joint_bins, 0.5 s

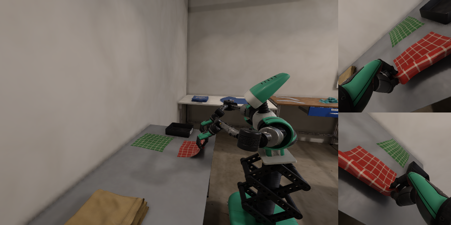R joints 103 54 -87 133 54 -86 81, 474 -113 99, 3 0 -100, 100 -3 3, 0, tips 16 46 121, 27 55 125, 4 53 124, -12 50 122, -28 52 109. L joints 123 55 -107 132 59 -73 81, 481 118 98, 3 1 -100, -100 4 -3, 0, tips 17 -48 121, 26 -56 126, 5 -53 124, -12 -49 122, -28 -51 109. Torso joints 165. Base. Camera 447 1224 681, 23 -93 -29, -97 -24 -1

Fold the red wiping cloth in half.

151 125 144 117 162 118 112 0 128 129 128 128 128 128 128 126 128 128 127 128 129 127 128 148 124 145 118 163 113 112 0 128 128 128 128 128 129 128 129 128 128 129 128 128 128 128 129 128 128 128
